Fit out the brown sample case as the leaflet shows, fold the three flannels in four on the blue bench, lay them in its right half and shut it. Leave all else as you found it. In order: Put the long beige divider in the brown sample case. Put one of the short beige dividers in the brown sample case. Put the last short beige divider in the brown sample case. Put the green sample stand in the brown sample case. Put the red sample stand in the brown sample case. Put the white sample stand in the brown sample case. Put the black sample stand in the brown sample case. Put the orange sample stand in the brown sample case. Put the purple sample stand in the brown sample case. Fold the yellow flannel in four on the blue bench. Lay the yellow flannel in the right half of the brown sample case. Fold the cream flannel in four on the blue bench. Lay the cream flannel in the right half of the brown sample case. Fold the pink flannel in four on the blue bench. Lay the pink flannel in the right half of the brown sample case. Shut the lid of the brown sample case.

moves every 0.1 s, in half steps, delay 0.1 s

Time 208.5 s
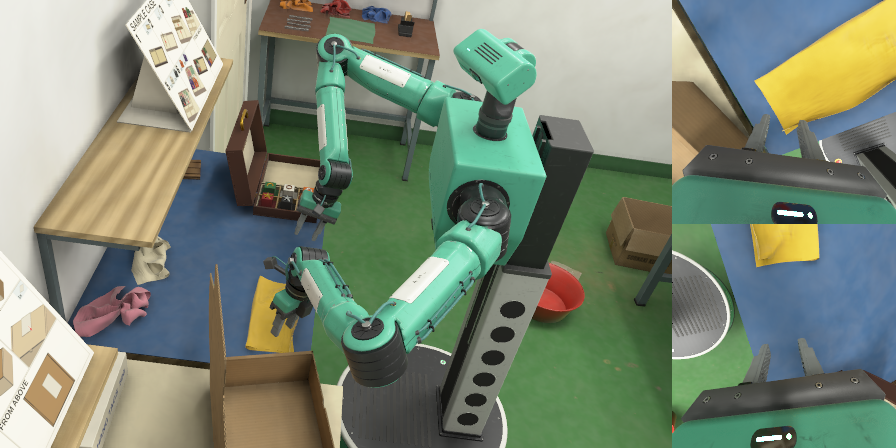C538 R518788607473596498404474505041e528687687 L507794520480598497563515576041e548712438

R502494539499500493500 L488504501507474490500
R502492538499500493500 L488504501506474492500
R504494539498500492500e531506548 L489506499506474492500
R504496539498500492500e534522555 L491506500506474492500
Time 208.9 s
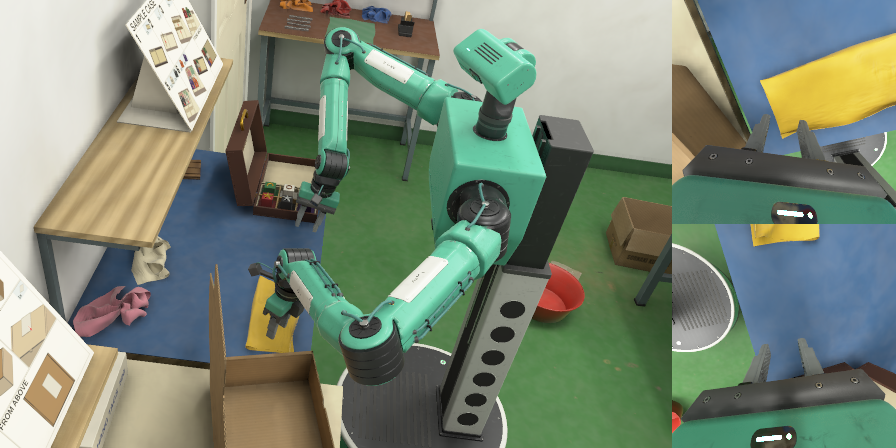C538 R519786616479598496402479505041e535685699 L504796519488599499546506589041e547713439

R503496540497500494500 L493508501505474491500
R503496540497500494500 L494512499505474491500
R502496538498498492500 L492514498504474493500
R502496538499498493500 L492516498504474493500
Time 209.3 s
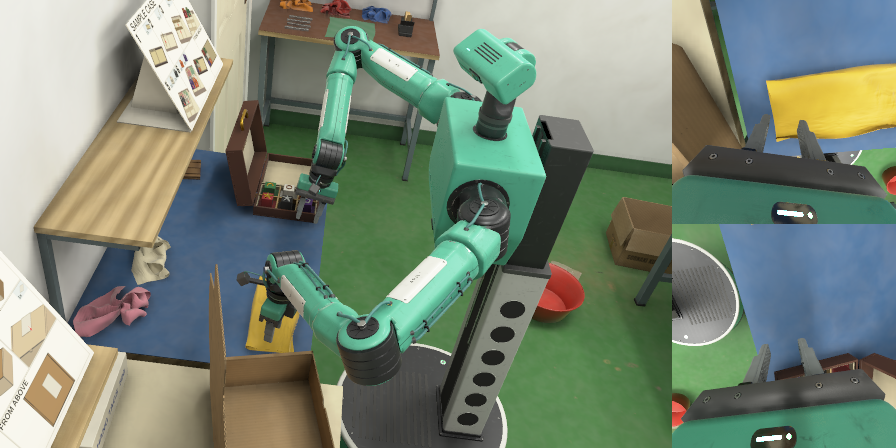C538 R519786623484599494401484506041e541687707 L502798519494600501530501595041e547714440

R503496536498500495500e534512539 L494518499504476493500
R504498534498500495500e534524539 L496518498503478495500
R503500529498500495500e526520528 L498514499502482496500
R501500519 L498510499502486496500
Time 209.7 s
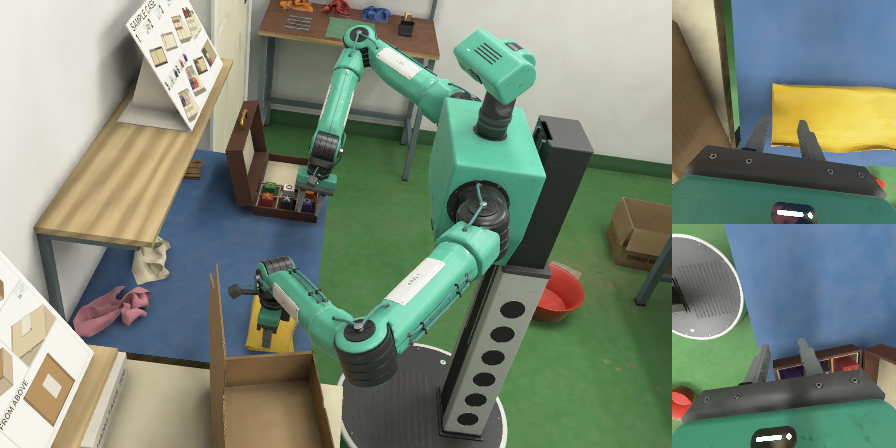C538 R519785631489599492401490505041e549690716 L501802519499600503510497599041e546717441

R501500510499500497500 L500504500501492498500
L500500500
hold
hold
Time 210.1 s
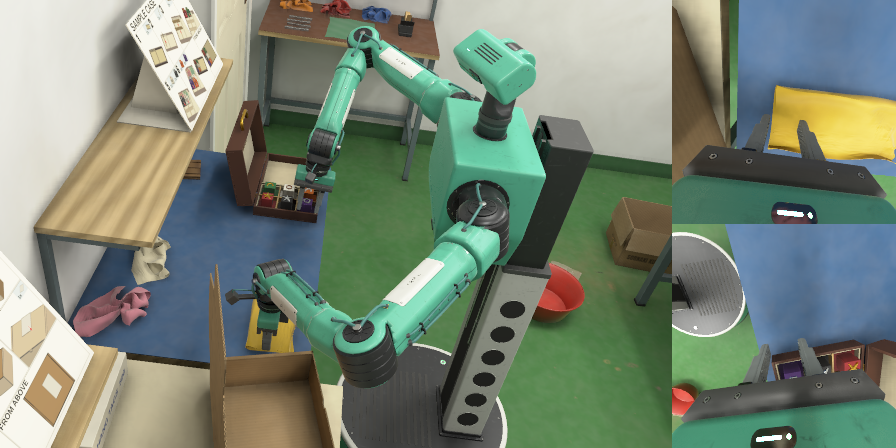C538 R519785633491599492400492505041e550690717 L500803518500600504505496600041e546718441

hold
hold
R503498499
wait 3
L504502500
L509510500
L511516501
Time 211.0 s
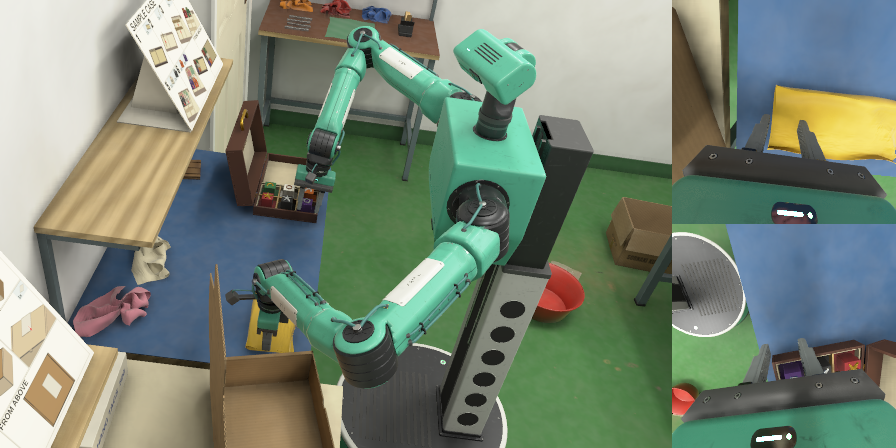C538 R519785633491599492400492505041e550690717 L501805518500600504505496600041e546718441

L506518501
L504516502
L502514501
L502510501
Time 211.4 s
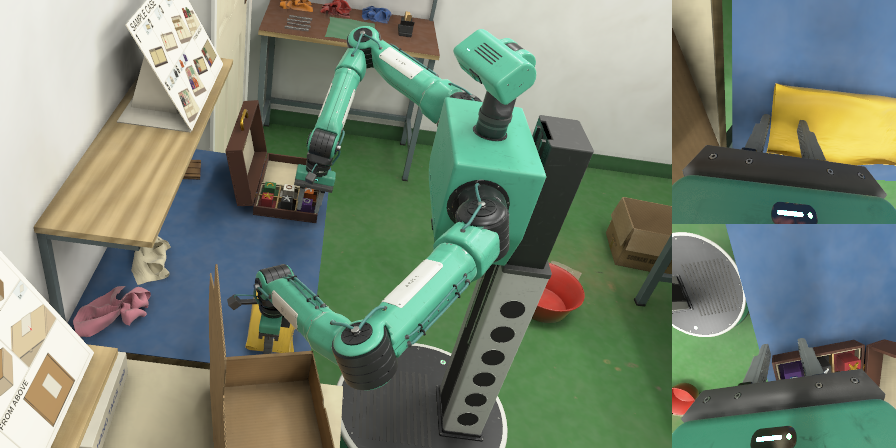C538 R519785633491599492400492505041e550690717 L501808519500600504505496600041e546720442

hold
hold
hold
L501504498
hold
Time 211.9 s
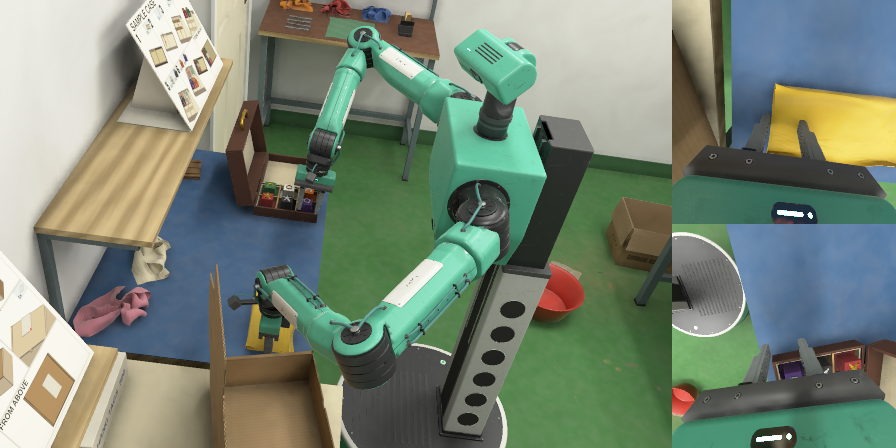C538 R519785633491599492400492505041e550690717 L501808519500600503505497600041e545720442

hold
L500502500
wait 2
L500502500502500501496
hold
L502504501500500500496
hold
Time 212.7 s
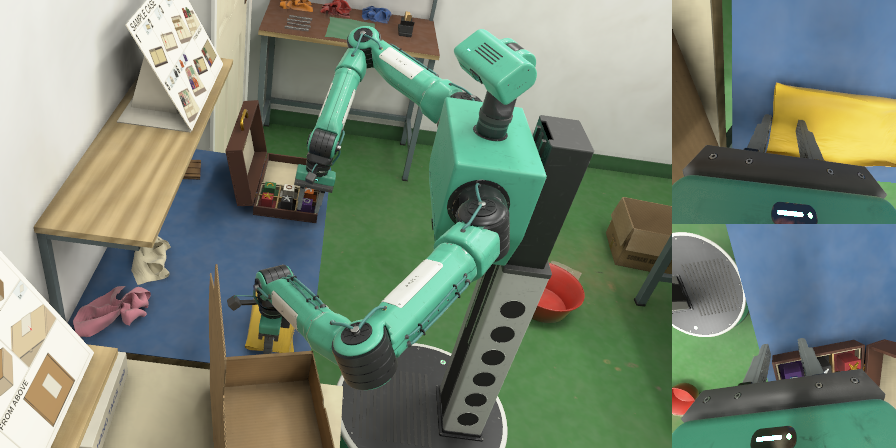C538 R519785633491599492400492505041e550690717 L501808519500600503505497600037e546720442

L502502501502500501496
hold
L503504499500500500496
hold
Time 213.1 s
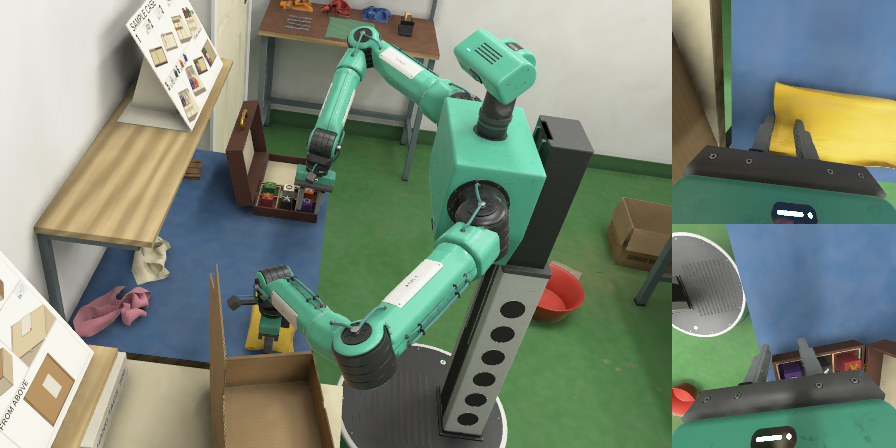C538 R519785633491599492400492505041e550690717 L501808519500600503505497600026e546720442

L503502499500500500496
hold
L501504498500500500496
hold
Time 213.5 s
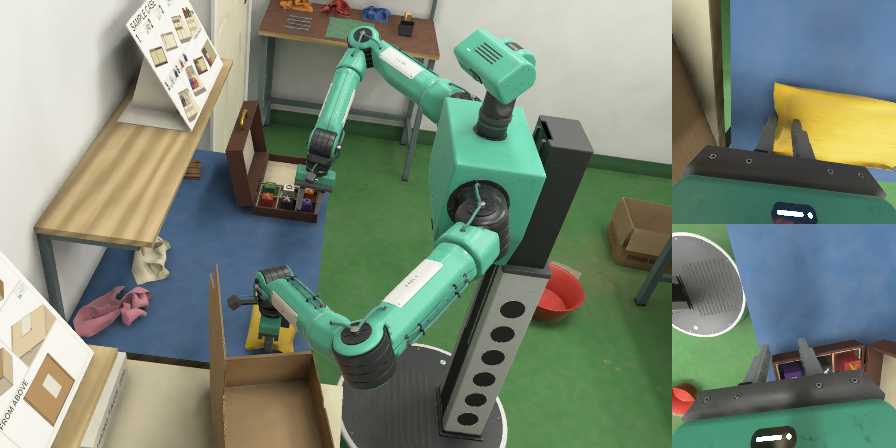C538 R519785633491599492400492505041e550690717 L501808519500600504505496600019e546720442

L502504496500500500496
hold
L502504496498500499496
hold
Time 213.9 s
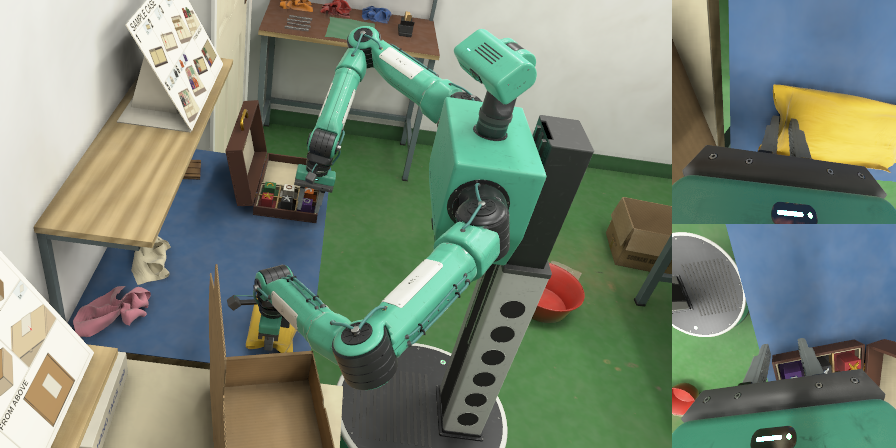C538 R519785633491599492400492505041e550690717 L501808519500600504506496600012e546720442

L503504495497500501497
hold
L503506495500500500497
hold
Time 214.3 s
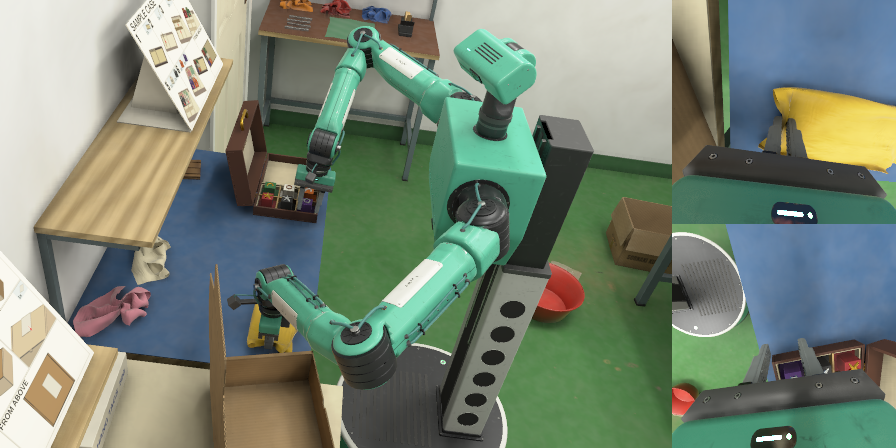C538 R519785633491599492400492505041e550690717 L501808519500600504506496600008e545720442

hold
L503504495
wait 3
L502506496
hold
hold
L503504495
hold
hold
R504500484499500502496
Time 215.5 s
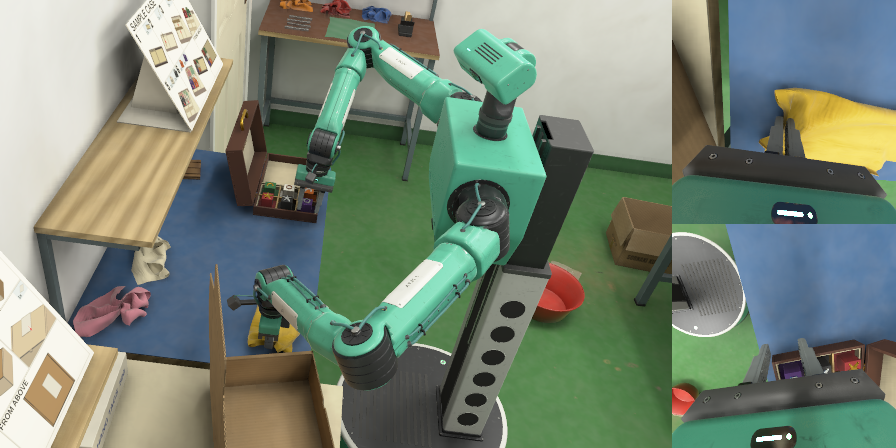C538 R519785633491599492400492505041e550690717 L501808519500600505506495600004e546720442

R504502468497500501500
R503504452494500499496
R504504443492500498500
R505506432492500498500
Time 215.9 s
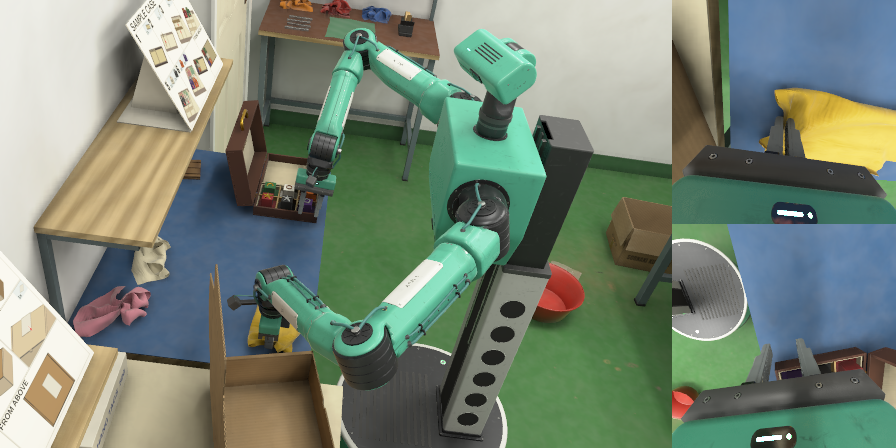C538 R520786628491599489400492505036e546692714 L501808519500600505506495600004e546720442

R505508428491500500500e457514454
R506510426491500500500e458516455
R506510426489498499500e462522452
R506510426489498499500e463522451
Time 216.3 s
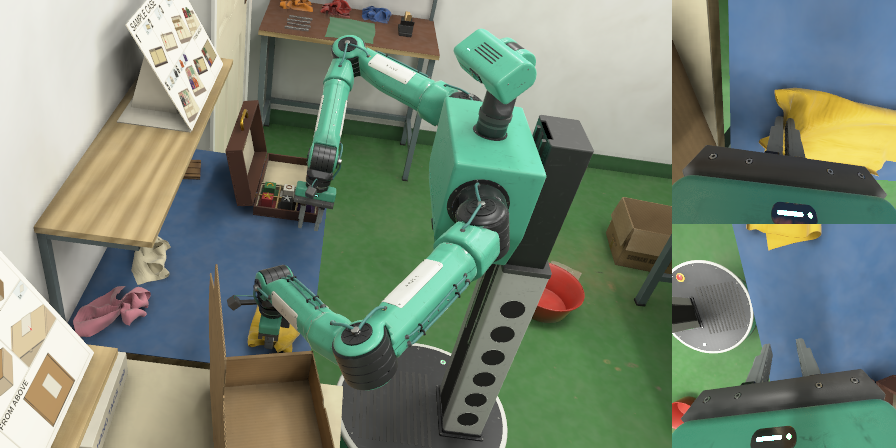C538 R521788611493598482400493506036e536696702 L501808519500600505506495600004e546720442

R505510428489500499500
R505512428491500500500
R507514429492500498500
R504514429492500498500
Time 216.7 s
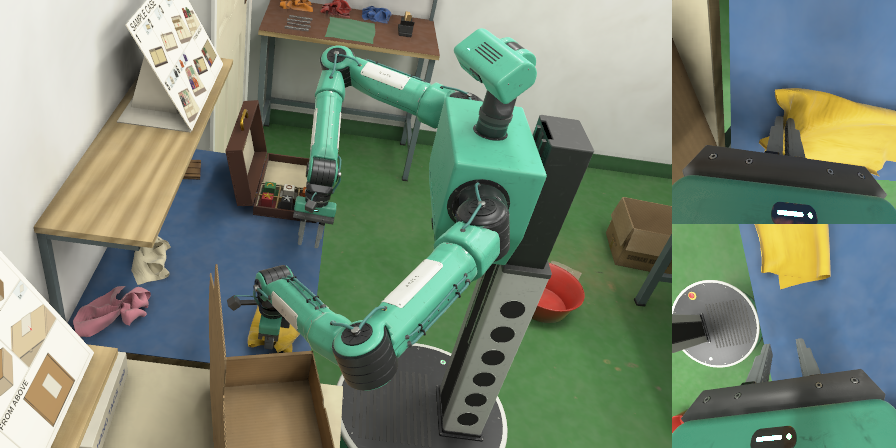C538 R521791597494597476400495505036e530700694 L501808519500600505506495600004e546720442

R504516429492500498500e473526449
R504518429492500498500e474526443
R506518430493500496500e478528445
R506518435493500496500e482530449
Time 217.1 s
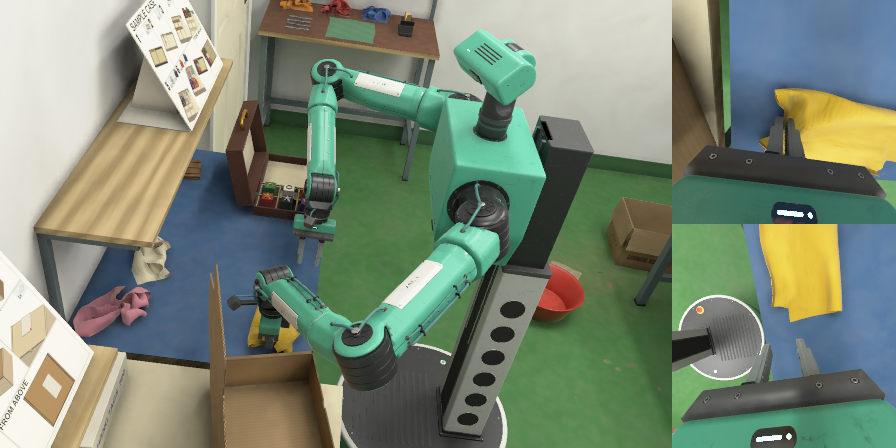C538 R522795580496596471400498506036e523708680 L501808519500600505506495600004e546720442

R504518441494500499500
R502514454494500499500
R502510467
R502506483
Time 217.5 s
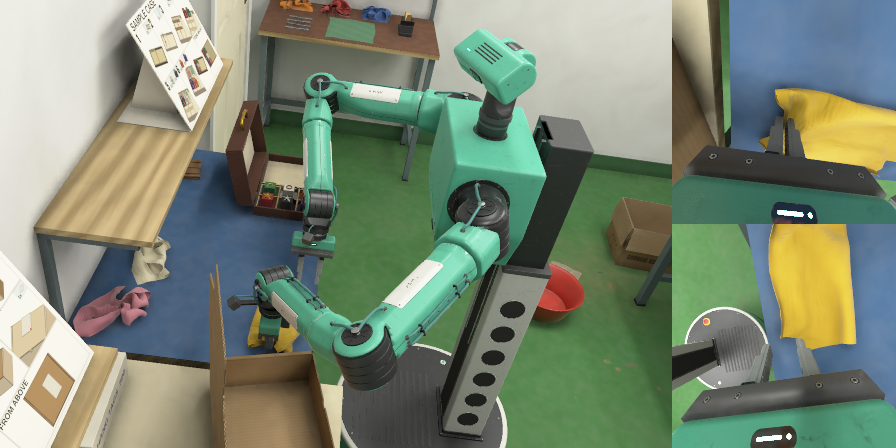C538 R522799568498594467400500506036e521713672 L501808519500600505506495600004e546720442

hold
hold
hold
hold
hold
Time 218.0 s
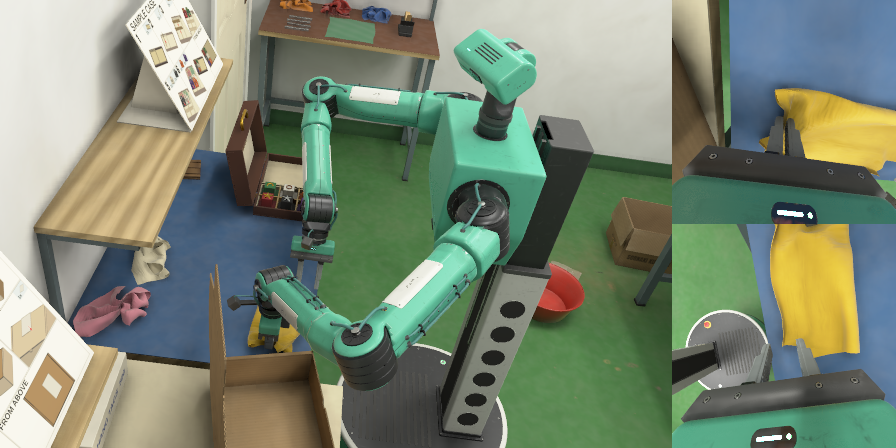C538 R523799567498594467400500506036e521713671 L501808519500600505506495600004e546720442

R501498503
hold
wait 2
R501502498500500500496
R502504496
